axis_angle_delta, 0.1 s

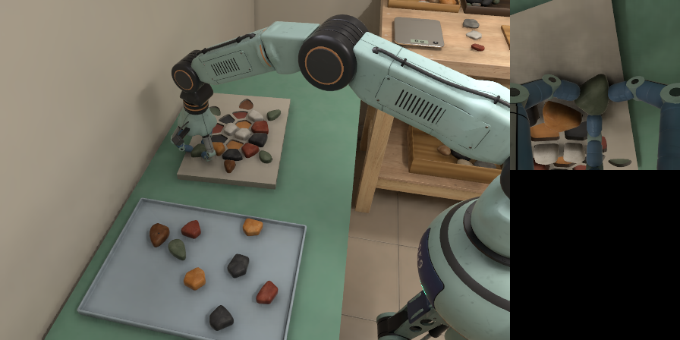R 637 -303 22, 7 -8 -99, 66 -75 10, 34, tips 0 -26 133, 21 12 132, -22 12 132. Base. Camera 388 532 765, 9 -72 -69, -99 -11 -1

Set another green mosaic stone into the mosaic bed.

position: 0.0 0.0 -0.2; gripper: 3.0; thumb: 0.0 0.0 0.1; index: -0.1 0.0 0.0; middle: 0.1 0.0 0.0
base: 0.0 0.0 0.0
